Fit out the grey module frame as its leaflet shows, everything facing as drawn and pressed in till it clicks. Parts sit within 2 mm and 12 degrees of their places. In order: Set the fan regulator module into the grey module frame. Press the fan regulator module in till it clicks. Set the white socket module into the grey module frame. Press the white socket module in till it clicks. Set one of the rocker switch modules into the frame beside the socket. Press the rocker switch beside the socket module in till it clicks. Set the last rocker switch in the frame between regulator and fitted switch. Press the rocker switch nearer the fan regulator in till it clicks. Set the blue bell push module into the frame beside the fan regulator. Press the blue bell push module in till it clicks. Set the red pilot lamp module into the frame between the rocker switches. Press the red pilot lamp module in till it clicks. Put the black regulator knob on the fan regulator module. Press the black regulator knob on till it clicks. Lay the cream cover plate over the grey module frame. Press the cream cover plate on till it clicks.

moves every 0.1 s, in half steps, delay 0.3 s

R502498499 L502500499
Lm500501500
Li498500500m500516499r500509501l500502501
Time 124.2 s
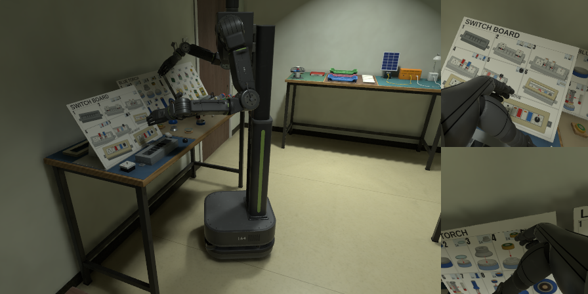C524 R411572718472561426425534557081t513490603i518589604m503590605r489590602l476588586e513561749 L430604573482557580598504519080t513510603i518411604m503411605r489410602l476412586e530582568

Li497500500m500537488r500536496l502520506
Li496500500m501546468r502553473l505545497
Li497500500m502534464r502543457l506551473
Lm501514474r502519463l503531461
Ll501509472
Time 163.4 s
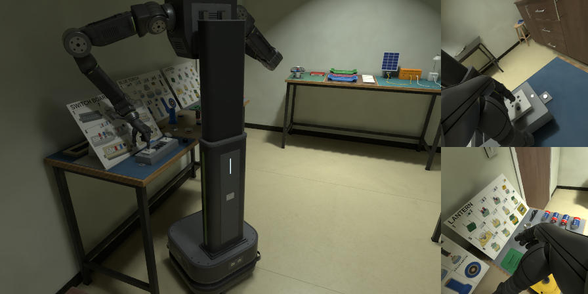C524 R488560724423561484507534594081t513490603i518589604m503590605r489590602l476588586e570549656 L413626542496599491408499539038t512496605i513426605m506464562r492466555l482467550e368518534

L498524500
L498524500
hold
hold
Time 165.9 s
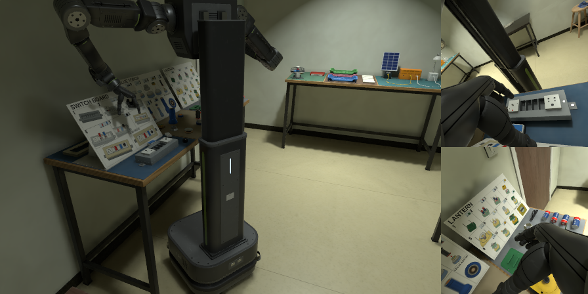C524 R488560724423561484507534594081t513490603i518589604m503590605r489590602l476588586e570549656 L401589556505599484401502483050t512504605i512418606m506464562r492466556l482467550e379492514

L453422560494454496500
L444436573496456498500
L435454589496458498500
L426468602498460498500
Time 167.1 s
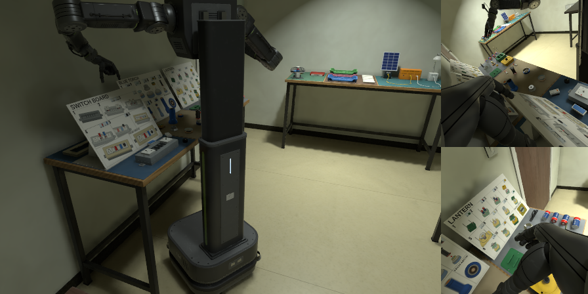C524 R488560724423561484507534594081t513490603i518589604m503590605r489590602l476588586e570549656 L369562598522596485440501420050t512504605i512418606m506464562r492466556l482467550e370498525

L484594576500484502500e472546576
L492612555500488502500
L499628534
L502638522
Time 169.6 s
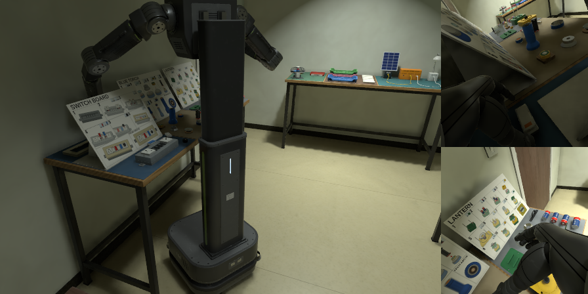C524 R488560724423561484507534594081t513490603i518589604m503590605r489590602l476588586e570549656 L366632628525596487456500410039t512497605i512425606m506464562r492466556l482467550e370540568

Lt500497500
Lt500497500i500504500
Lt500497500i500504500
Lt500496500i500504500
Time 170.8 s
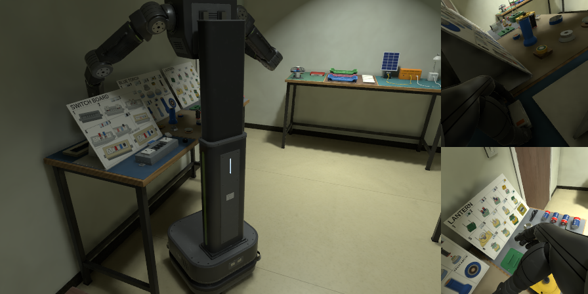C524 R488560724423561484507534594081t513490603i518589604m503590605r489590602l476588586e570549656 L367635627525596487456500410027t513489604i513435605m506464561r492466554l482467549e371542569

Lr500500498l500500498
L502494498i502521495m500500497r500500498l500500498
L502488498
L500470494m500500498r500500498l500499498
L497448490
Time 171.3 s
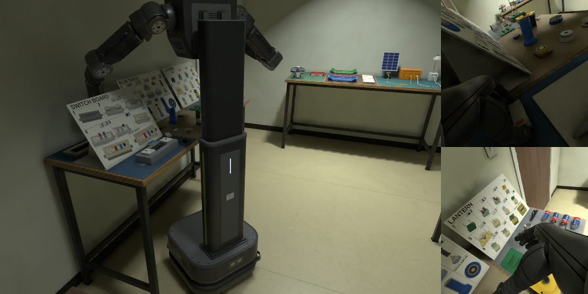C524 R488560724423561484507534594081t513490603i518589604m503590605r489590602l476588586e570549656 L367635627525596487456500410026t512488604i513435605m506464556r492466550l482467545e371542568

L495420484e466440455
L492396481502502500500m500499499r499499499l500499499e463422445
L492376479
L494364478
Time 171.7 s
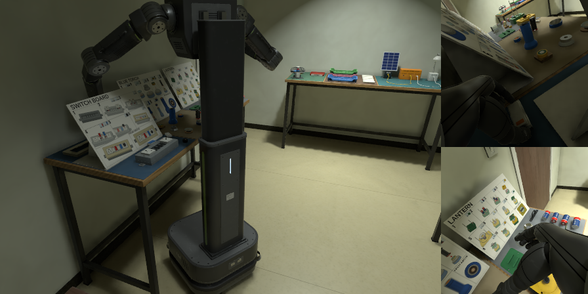C524 R488560724423561484507534594081t513490603i518589604m503590605r489590602l476588586e570549656 L367628626524596487456499410026t512488604i512435605m506464554r492466549l482466544e368536564

L494356480500500498500
L497354482m500499499r500499499
L497354484
L497354484
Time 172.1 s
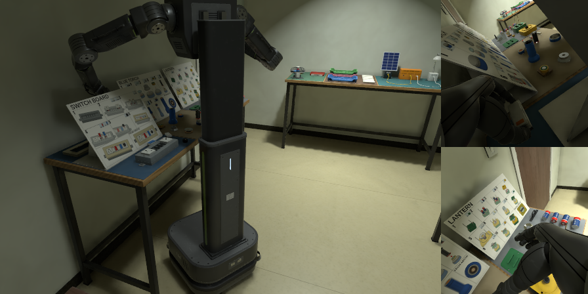C524 R488560724423561484507534594081t513490603i518589604m503590605r489590602l476588586e570549656 L366607623524596488456500410026t512488604i512435605m506463553r491465548l482465543e363522553

L497356482
L496358478500502498500
L501366466500506498500
L506378449500512498500
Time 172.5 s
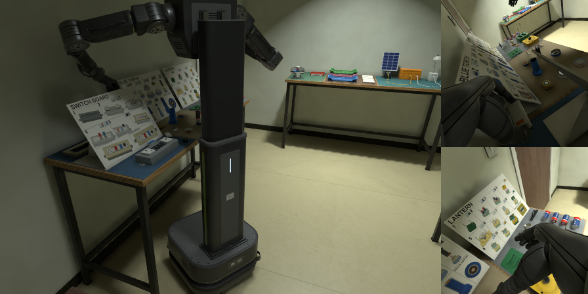C524 R488560724423561484507534594081t513490603i518589604m503590605r489590602l476588586e570549656 L365586621524596488456500410027t512488604i512435605m506462552r491465547l482465543e363513545

L516398426498518498500
L527422406498526498500
L541448390498532498500
L557472383500534498500e546464424
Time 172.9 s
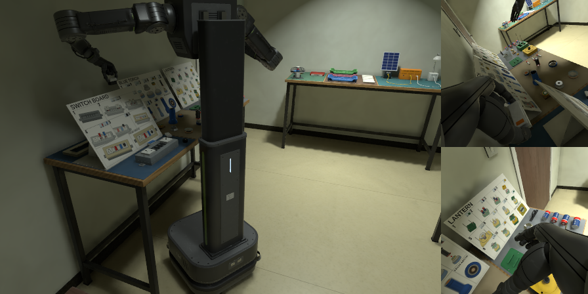C524 R488560724423561484507534594081t513490603i518589604m503590605r489590602l476588586e570549656 L365562613523596487451500413027t512488604i512435605m506462552r491465547l482465543e366502533

L571490382500536498500
L581504383500536498500
L587512387498538498500
L589518389498538498500
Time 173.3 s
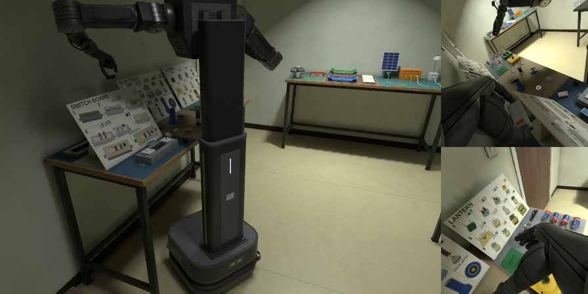C524 R488560724423561484507534594081t513490603i518589604m503590605r489590602l476588586e570549656 L373556595520597483437500423027t512488604i512435605m506462552r491465547l482465543e374495520

L588528397498540498500
L583542407500542498500
L576560422500544498500
L567578436500548500500
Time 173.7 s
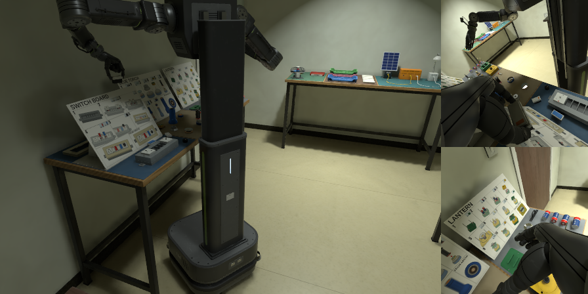C524 R488560724423561484507534594081t513490603i518589604m503590605r489590602l476588586e570549656 L387559577516596479422499438027t512488604i512435605m506462552r491465547l482465543e384489510

L562592447498550500500
L559600455498550500500
L557602459500550500500
L557602461500550500500
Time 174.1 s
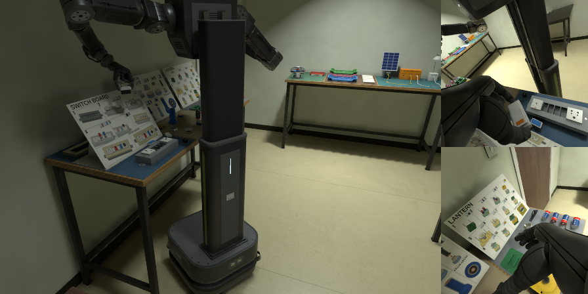C524 R489560724423561484507534594081t513490603i518589604m503590605r489590602l476588586e570549656 L399571565510596475408499461027t512488604i512435605m506462552r491465547l482465543e384487510

L557602461500550500500
L559604461500550500500
L559604461500550500500
L559604461502550502500
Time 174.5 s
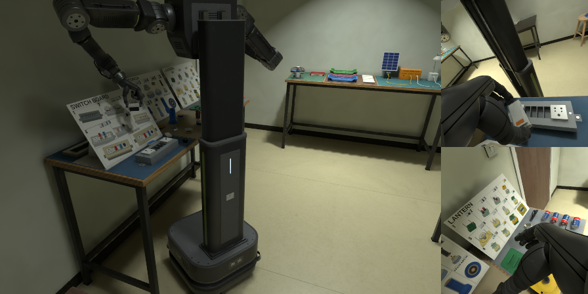C524 R488560724423561484507534594081t513490603i518589604m503590605r489590602l476588586e570549656 L407586559504596473401500485027t512488604i512435605m506462552r491465547l482465543e377493516

L557600461502548502500
L553598464502546502500e484598572
L548588468500540500500e491592569
L536574475500532500500
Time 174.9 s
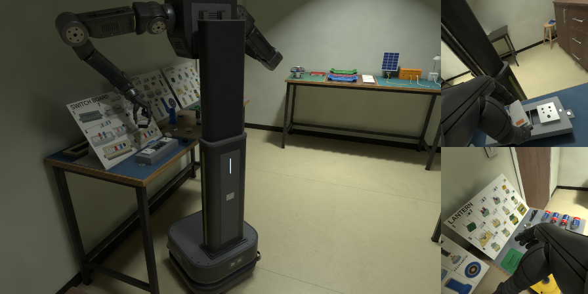C524 R488560724423561484507534594081t513490603i518589604m503590605r489590602l476588586e570549656 L417606552495596473402499517027t512488604i512435605m506462552r491465547l482465543e369511530

L525554482500522500500
L513534491
L507518493
L504508498
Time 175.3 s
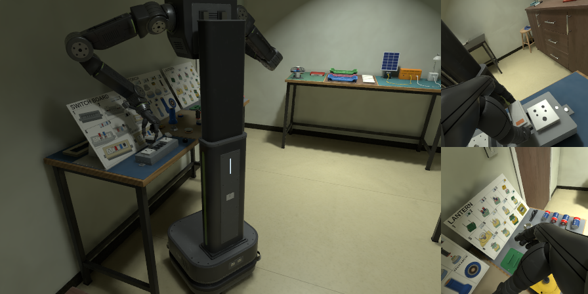C524 R488560724423561484507534594081t513490603i518589604m503590605r489590602l476588586e570549656 L424620547490596475407499537027t512488604i512435605m506462552r491465547l482465543e368524540

hold
hold
hold
L500502500
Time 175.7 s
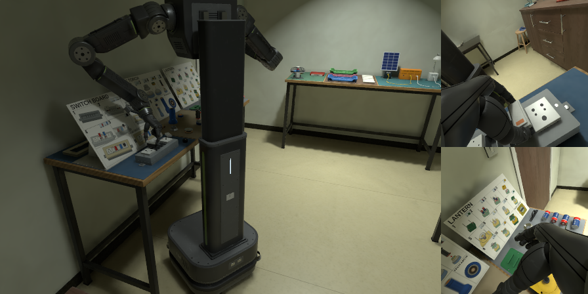C524 R488560724423561484507534594081t513490603i518589604m503590605r489590602l476588586e570549656 L424622547489596475408499539027t512488604i512435605m506462552r491465547l482465543e368527541

L500506500
L502514502
L502520502
L502522502
L502520500
L502516498t500480496r500499500
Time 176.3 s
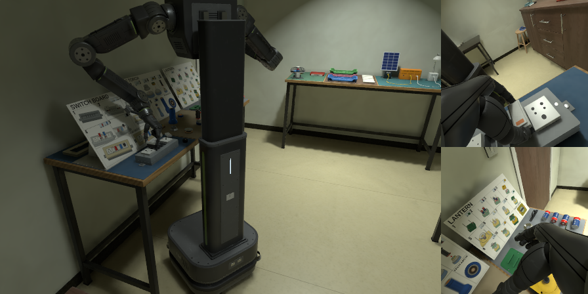C524 R488560724423561484507534594081t513490603i518589604m503590605r489590602l476588586e570549656 L424624547489596475408499539027t512488604i512435605m506462552r491465547l482465543e368528542

L500510498500502500500
L500506498
hold
hold
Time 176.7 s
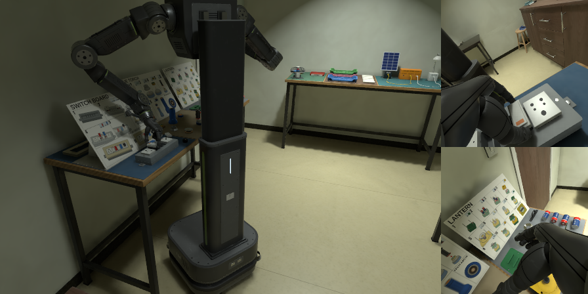C524 R488560724423561484507534594081t513490603i518589604m503590605r489590602l476588586e570549656 L425627547489596475408499538027t512488604i512435605m506462552r492464547l482465543e369530544

hold
hold
L500508500
L500514500
L500522500
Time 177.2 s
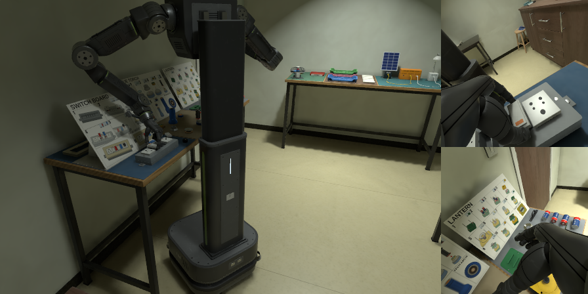C524 R488560724423561484507534594081t513490603i518589604m503590605r489590602l476588586e570549656 L425628547489596475408500539027t511488604i512435605m506462552r492464547l482465543e369530544

L500524498
L500514498
L500504498
L498502498
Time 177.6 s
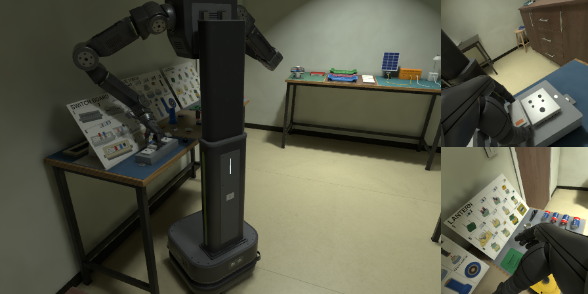C524 R489560724423561484507534594081t513490603i518589604m503590605r489590602l476588586e570549656 L425630547489596475408500539027t512488604i512435605m506462552r492464547l482465543e369532545

hold
hold
hold
L500502498t500490499i501510499
L500500498t501500500i500501500
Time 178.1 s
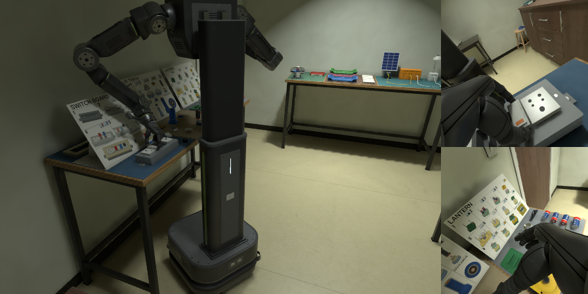C524 R489560724423561484507534594081t513490603i518589604m503590605r489590602l476588586e570549656 L425630547489596475408500539029t513489604i512434605m506462552r492464547l482465543e369532545

Lt500501500i500499500
Lt500502500i500499500
Lt500502500i500499500
L500498498t500503500i500498500
L500492498t500506500i500492500m500501504r500502502l500501503
L500482500t500504500i500493500m500501505r500501503
L496472500i500496500m500500505r500502506l501502503
L488466505m500500505l500501504
L471472510m500500504r500500503
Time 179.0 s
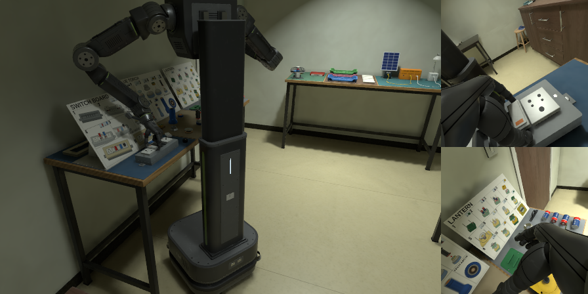C524 R488560724423561484507534594081t513490603i518589604m503590605r489590602l476588586e570549656 L424629547489596475408499539036t512494604i512428606m506463555r492465548l482466544e369532545

L457482517m500501504r500500502l500500503
L459494517r500500502
L469502515
L483512507
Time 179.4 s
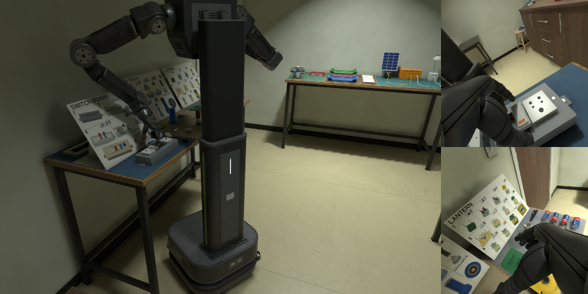C524 R488560724423561484507534594081t513490603i518589604m503590605r489590602l476588586e570549656 L421624549489596475408499539038t513496604i512426605m506463561r492466554l482467549e368527542

L490520503
L496526502
L498530502
L498530502
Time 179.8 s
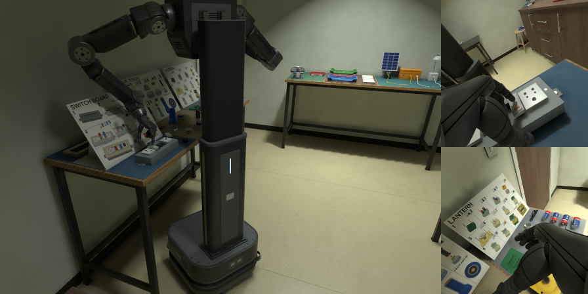C524 R488560724423561484507534594081t513490603i518589604m503590605r489590602l476588586e570549656 L416625551489596475408500539038t513496604i512426605m506464562r492466555l482467550e367526542

L496530500i499503500
L498524498
hold
hold
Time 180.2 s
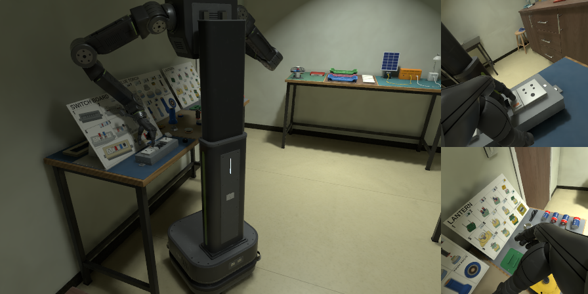C524 R489560724423561484507534594081t513490603i518589604m503590605r489590602l476588586e570549656 L416628552491596474408502539039t513496604i515425605m506464562r492466555l482467550e368528545

Li497502501
Li497502501
hold
L496514496t500503500i496499501
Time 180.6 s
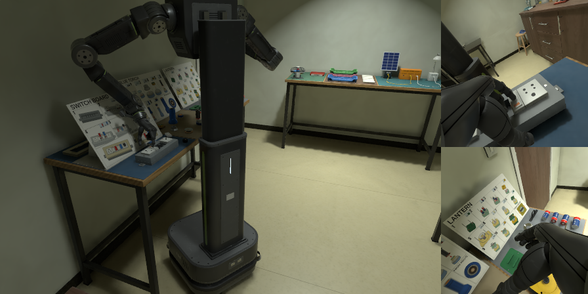C524 R489560724423561484507534594081t513490603i518589604m503590605r489590602l476588586e570549656 L417628552492596473408504539038t513496604i515425605m506464562r492466555l482467550e368529545

L496500496i495498501
L496490496t500503500i495498501
L498480498i494498500
L502464500
L502446498i501499500
L502432498i503500500
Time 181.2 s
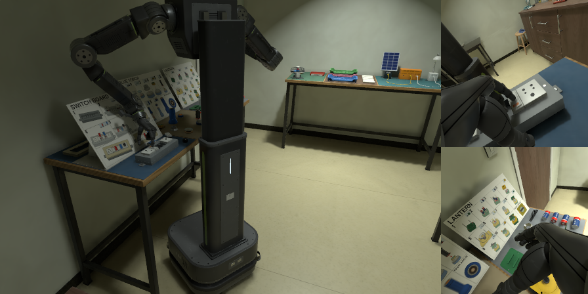C524 R488560724423561484507534594081t513490603i518589604m503590605r489590602l476588586e570549656 L416627551490596474408501539042t512498604i511423606m506464562r492466555l482467550e368527544

L500426498
L500432498
L500446498
L502466498
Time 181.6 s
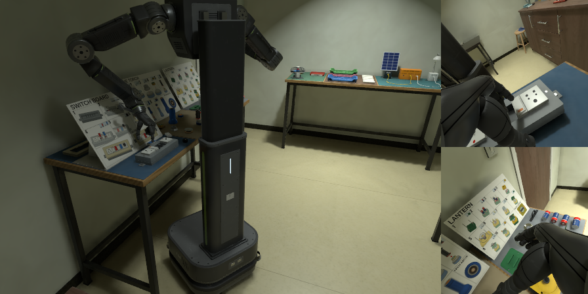C524 R488560724423561484507534594081t513490603i518589604m503590605r489590602l476588586e570549656 L416618552489596475408499539043t513499604i512423606m506464562r492466555l482467550e367520538

L502482498
hold
hold
hold
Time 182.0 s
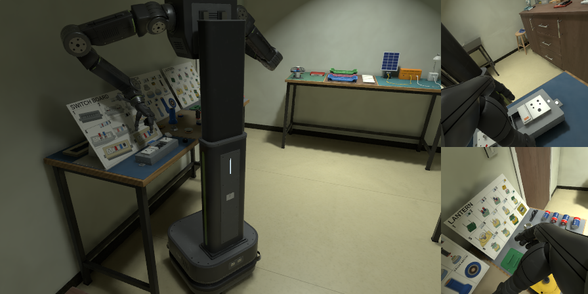C524 R488560724423561484507534594081t513490603i518589604m503590605r489590602l476588586e570549656 L416610551489596475408499539043t513499604i513423606m506464562r492466555l482467550e367516535

hold
hold
hold
L502502498
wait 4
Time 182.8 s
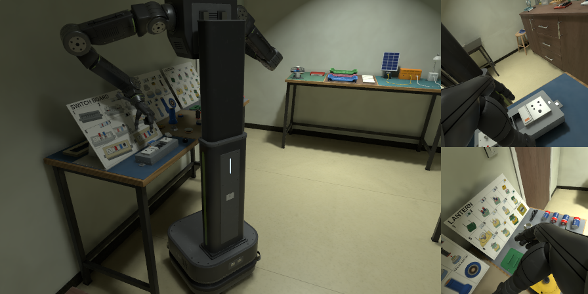C524 R488560724423561484507534594081t513490603i518589604m503590605r489590602l476588586e570549656 L416609551489596475408499539043t513499604i513423606m506464562r492466555l482467550e367516535

Ri499500500m500494500r500499500
Ri497500500m500472495r500483501l501493503
Ri496500500m501453477r501456489l503469505
Ri496500500m502458464r502448464l506449488
Rm502478468r502466456l505456464
Rm501493482r501489469l504479461
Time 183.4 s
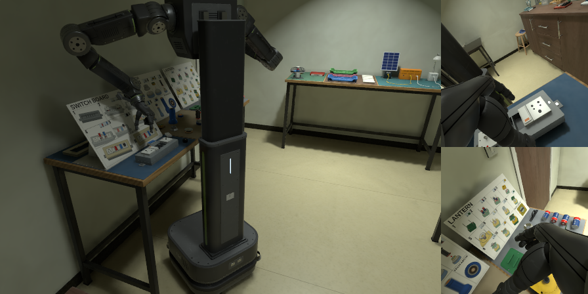C524 R488560724423561484507534594077t513490603i516589604m503570603r490578603l477582588e570549656 L416609551489596475408500539043t513499604i513423606m506464562r492466555l482467550e367516535

Rm500498493r500499487l500498478
Rm500500495r500500496l500501493
hold
R498502498502500498500r500500498
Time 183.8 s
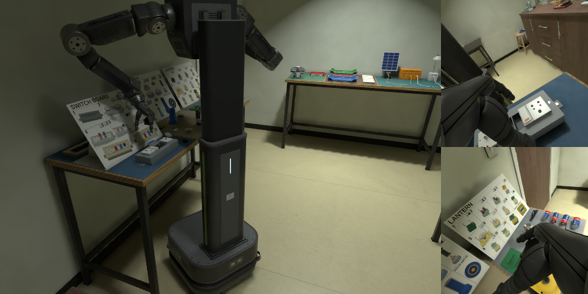C524 R488560724423561484507534594061t513489603i513589604m505537566r491534559l482532554e570549656 L416609551489596475408500539043t513499604i513423606m506464562r492466555l482467550e367516535

R490512499506500496500r500500499l500500499e502494506
R478524500511502489500e505486516
R464540497517500485500e508476525
R453552490525498482500e511468533
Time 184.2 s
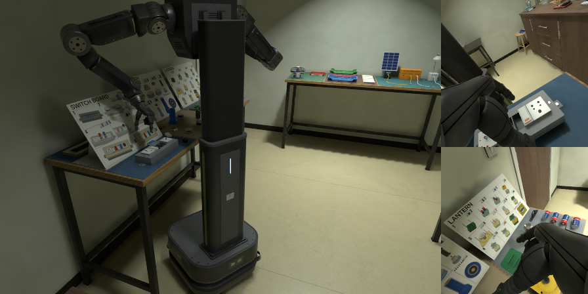C524 R488560724423562484507534594061t513489603i513589604m505537562r491534556l482533551e570549657 L416609551489596475408500539043t513499604i513423606m506464562r492466555l482467550e367516535

R448564476532492479500e513460537
R446570456539482481500e515452539
R450576432541470485500e517446539
R460582403537458489500e519440539
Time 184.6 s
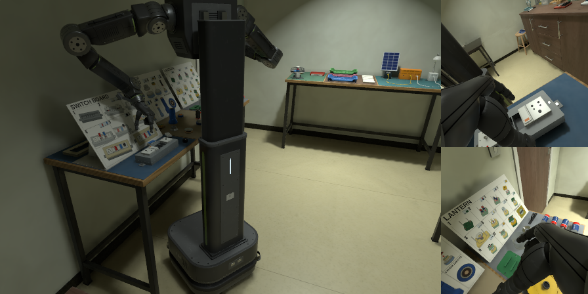C524 R483566724428568489510525596061t513489603i513589604m505537562r492534556l482533550e571546660 L416609551489596475408499539043t513499604i513423606m506464562r492466555l482467550e367516535

R476586378529448492500e521434536
R498586356517442493500e521432532
R519582342507440493500e520432528
R540574342498442494500e518436523
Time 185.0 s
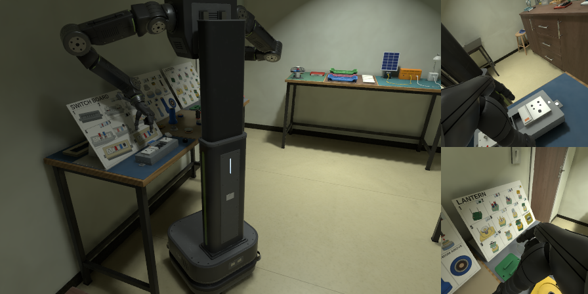C524 R475578716436577497498502600061t513489603i513589604m505537562r492533556l482533550e574538666 L416609551489596475408500539043t513499604i513423606m506464562r492466555l482467550e367516535

R552564353491448493500e516442519
R554548377487456493500e513452513
R545532410489468493500e509466509
R530518445492480495500e504478506
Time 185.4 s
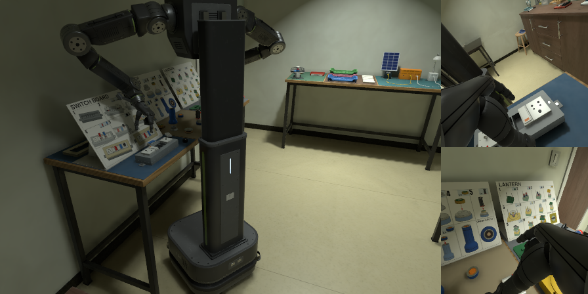C524 R477594688443580481462495593061t513489603i513589604m505537562r492533556l482533550e578525671 L416609551489596475408500539043t513499604i513423606m506464562r492466555l482467550e367516535

hold
hold
hold
hold
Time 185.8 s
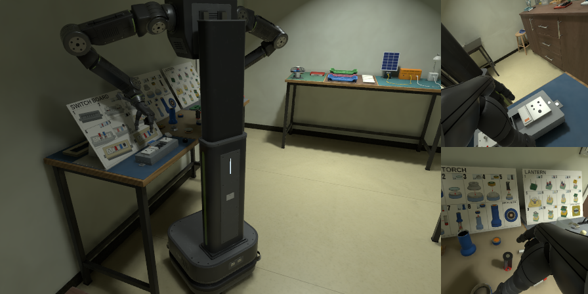C524 R483599674450581468448501585061t513489603i513589604m505537562r492533556l482533550e579521672 L416609551489596475408499539043t513499604i513423606m506464562r492466555l482467550e367516535

hold
B500500506
B501500517
B502500530
B502500541
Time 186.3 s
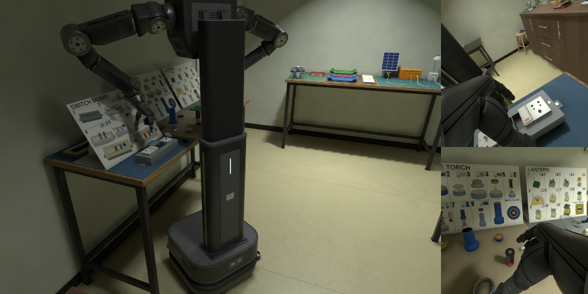C524 R484599673451581466446503584061t513489603i513589604m505537562r492533556l482533550e578521673 L416609551489596475408500539043t513499604i513423606m506464562r492466555l482467550e367516534

B502500551
B503500561
B503500569
B504500575
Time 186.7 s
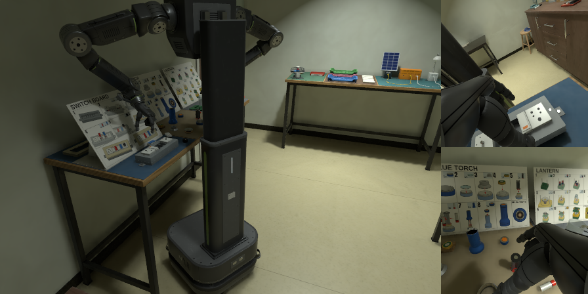C524 R477599673454581463440503580061t513489603i513589604m505537562r492533556l482533550e571521680 L418609546491596474405499532043t513499604i513423606m506464562r492466555l482467550e371516526

B504500579
B504500581
B503500581
B504500579
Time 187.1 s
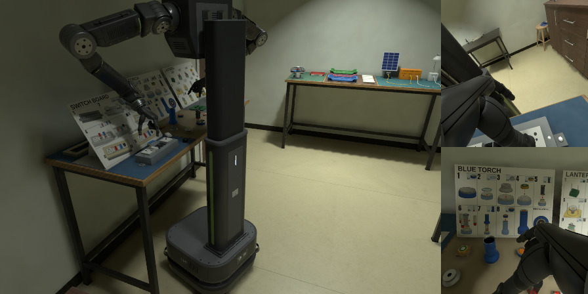C524 R459599670462581455426503567061t513489603i513589604m505537562r492533556l482533550e551521695 L426609535496596473401499513043t513499604i513423606m506464562r492466555l482467550e383516506

B504500575
B503500568
B502500560
B502500551
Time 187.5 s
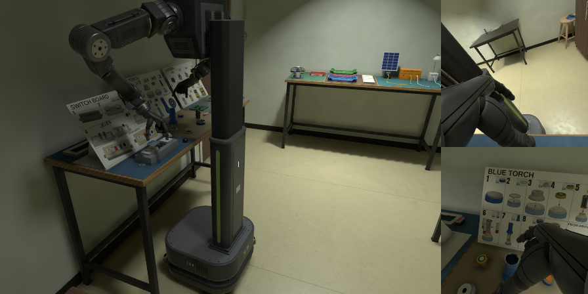C524 R437599661475581446411503545061t513489603i513589604m505537562r492533556l482533550e515521710 L440609522503596473401499487043t513499604i513423606m506464562r492466555l482467550e408516481

B502500541
B502500529
B501500516
hold
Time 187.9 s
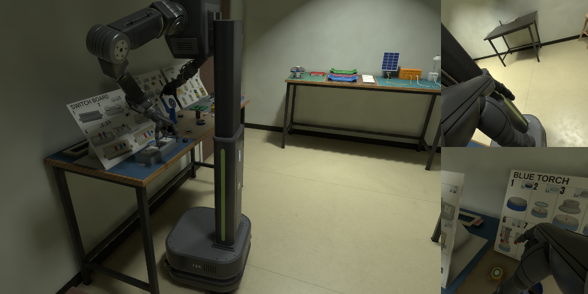C524 R424599653484581443405503530061t513489603i513589604m505537562r492533556l482533550e495521714 L450609516507596474404499471043t513499604i513423606m506464562r492466555l482467550e425516471

hold
hold
hold
hold
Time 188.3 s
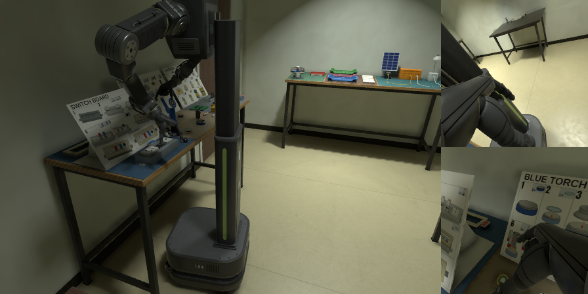C524 R421599650487581442403503526061t513489603i513589604m505537562r492533556l482533550e491521714 L453609515509596474406500467043t513499604i513423606m506464562r492466555l482467550e428516470

L498500506500496500500t500503500i500497500
L496502515498490499500t500504500i500496500
L491504531500480497500
L486508545498472496500
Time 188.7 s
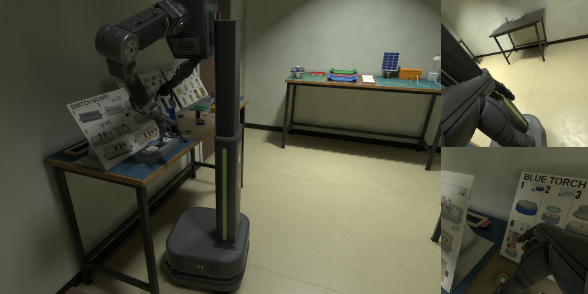C524 R421599650486581442404503526061t513489603i513589604m505537562r492533556l482533550e491521714 L453609515509596474406500467044t512500604i513422606m506464562r492466555l482467550e428516470

L481510561499464494500
L476512570499458494500
L474512579499452494500
L474512579498450493500
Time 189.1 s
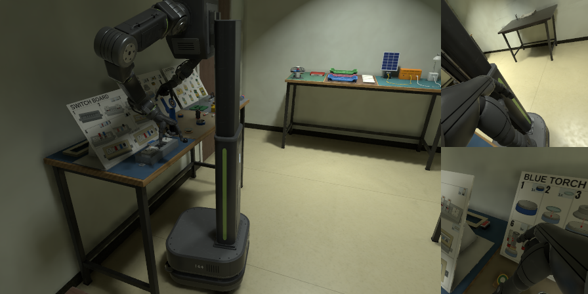C524 R421599650486581442404503526061t513489603i513589604m505537562r492533556l482533550e491521714 L451610521514596475411501454049t512503604i513419606m506464562r492466555l482467550e425518472

L474512579498450493500
L476512577498450493500
L476512577499450494500
L474512579499450494500
